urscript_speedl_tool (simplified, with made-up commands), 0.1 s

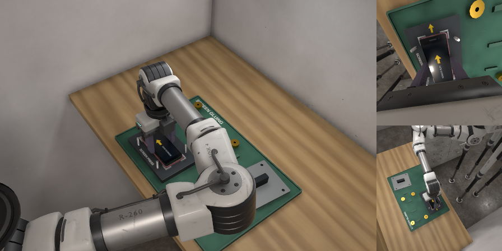R -69 776 662, 0 100 0, 81 0 59, 53. Base. Camera 819, 0 73 68, 100 -1 0

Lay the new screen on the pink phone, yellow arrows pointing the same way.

speedl(in_tool([0.000, -0.001, 0.021, 0.00, 0.00, 0.00]), a=5)
rq_move(145)
set_base([0.000, 0.000, 0.00])
